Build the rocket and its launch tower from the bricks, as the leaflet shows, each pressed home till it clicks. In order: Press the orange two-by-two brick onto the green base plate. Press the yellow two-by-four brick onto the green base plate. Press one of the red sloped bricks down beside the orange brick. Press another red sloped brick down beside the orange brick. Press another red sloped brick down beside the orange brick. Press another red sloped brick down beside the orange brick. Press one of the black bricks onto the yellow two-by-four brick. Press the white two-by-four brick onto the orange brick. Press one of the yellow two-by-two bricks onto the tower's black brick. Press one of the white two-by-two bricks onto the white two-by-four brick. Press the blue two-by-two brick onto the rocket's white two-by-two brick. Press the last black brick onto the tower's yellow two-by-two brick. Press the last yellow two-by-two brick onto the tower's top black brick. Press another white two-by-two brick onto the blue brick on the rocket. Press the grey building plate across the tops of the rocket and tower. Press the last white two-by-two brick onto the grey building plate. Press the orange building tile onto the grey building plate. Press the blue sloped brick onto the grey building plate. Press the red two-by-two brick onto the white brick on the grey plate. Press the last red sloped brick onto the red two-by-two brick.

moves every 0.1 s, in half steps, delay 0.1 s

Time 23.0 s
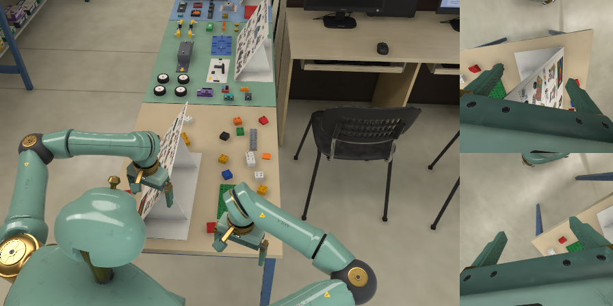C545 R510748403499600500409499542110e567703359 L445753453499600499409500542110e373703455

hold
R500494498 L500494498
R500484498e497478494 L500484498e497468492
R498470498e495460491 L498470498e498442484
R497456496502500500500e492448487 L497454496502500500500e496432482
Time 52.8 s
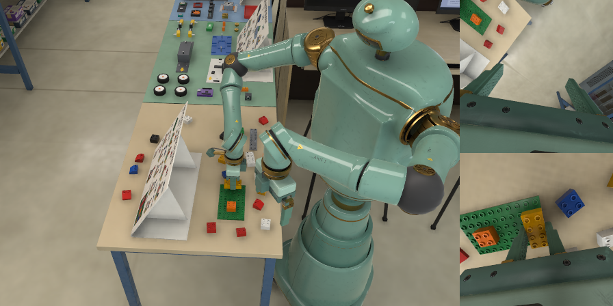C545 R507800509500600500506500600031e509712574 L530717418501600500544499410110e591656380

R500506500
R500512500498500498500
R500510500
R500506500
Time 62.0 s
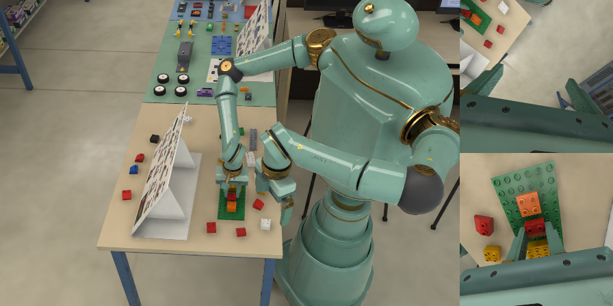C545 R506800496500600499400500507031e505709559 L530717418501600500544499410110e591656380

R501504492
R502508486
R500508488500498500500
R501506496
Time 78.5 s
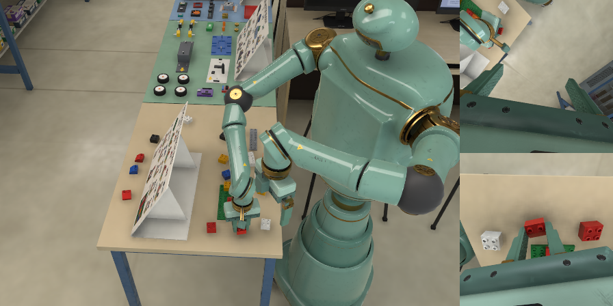C545 R513800461500600500403500478031e510712525 L530717418501600500544500410110e591656380

R466464551502434498500
R461470556502428498500
R459480558502428498500
R459488558502430500500
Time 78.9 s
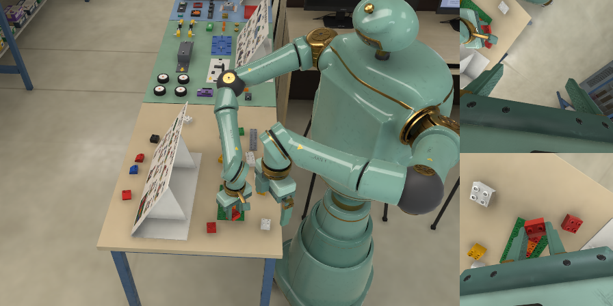C545 R506792470500600500424500435031e504702534 L530717418501600500544500410110e592656380

R459496558500428500500
R463502553500430498500
R471514542502436498500
R482528529502448500500
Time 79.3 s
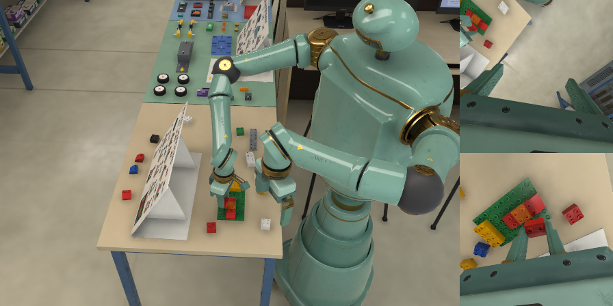C545 R498791482500600499466500406031e501697543 L530717418501600500544500410110e592656380

R492540513502466500500
R497544504500482500500
R500530502
R502510500
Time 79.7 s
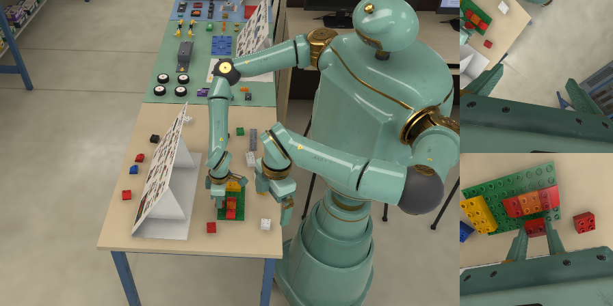C545 R495799486501600501493501400031e502700543 L530717418501600500544500410110e592656380

hold
hold
hold
hold
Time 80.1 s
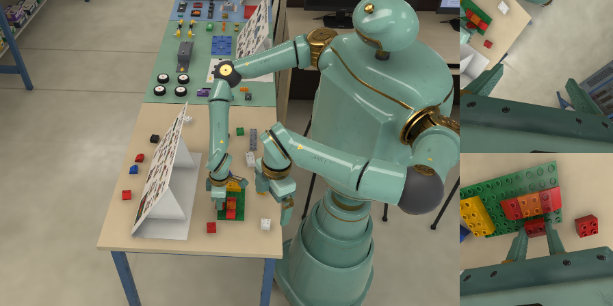C545 R495800486500600500493500400031e502701543 L530717418501600500544500410110e591656380

R508504499498498500500
R516508498
R512508498
R504506499
R502506500
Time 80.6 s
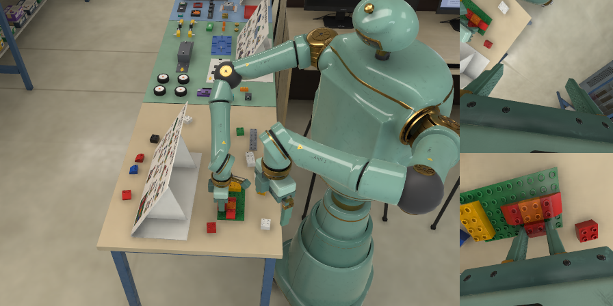C545 R497801485500600499494499400031e502702543 L530717418501600500544499410110e591656380

hold
R500502502
R500504502
R500512502
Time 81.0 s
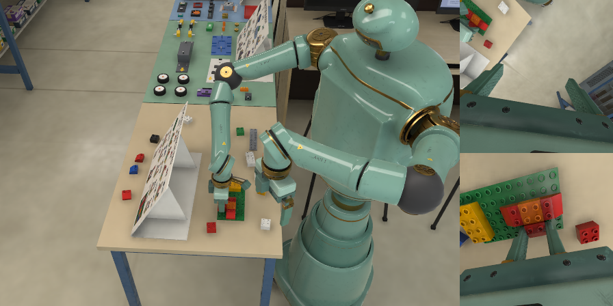C545 R497802485500600499494499400031e503703542 L530717418501600500544500410110e591656380

R502520500
R502520500
R500514502500500500500
R500508502
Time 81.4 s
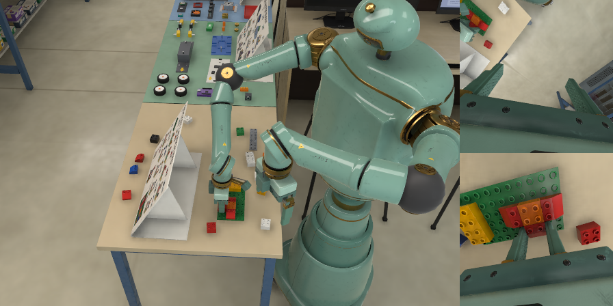C545 R497803485500600499494499400031e503703542 L531716418500600500544499410110e591656380

R500504502
R500502502
hold
hold
R500502500500500500516
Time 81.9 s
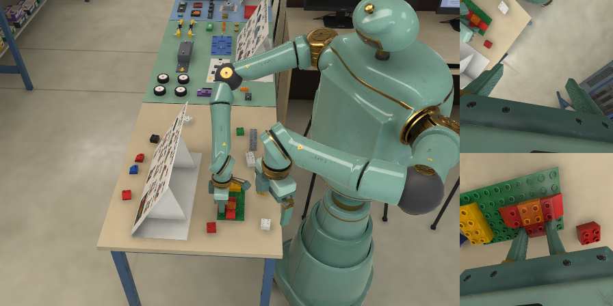C545 R497803485500600499494499400031e503703542 L530717418501600500544500410110e592656380

hold
hold
hold
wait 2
R502482502
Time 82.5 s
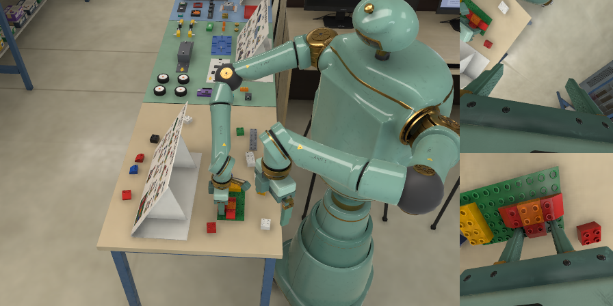C545 R497804485500600499494499400047e503704542 L530717418501600500544500410110e591656380

R502456500
R500452500
R500472500
hold
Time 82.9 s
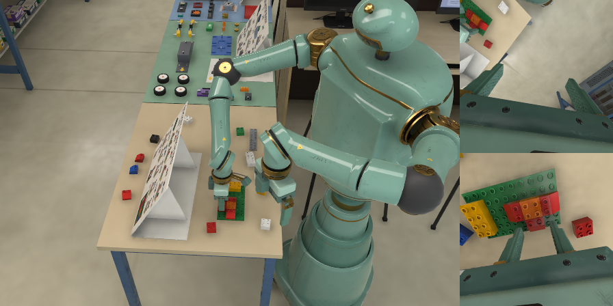C545 R497797485500600499494499400047e501699544 L530716418501600500544500410110e591656380

hold
hold
R500500502 B500499501
R501500504500502500500 B500499502
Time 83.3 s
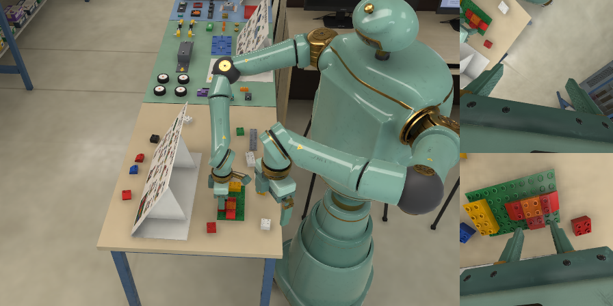C545 R497796485500600499494499400047e501698544 L530717418501600500544500410110e591656380

B500498504
R503498504500502500500 B499497506
R503498506500504500500 B499496508
R501498508 B499496509
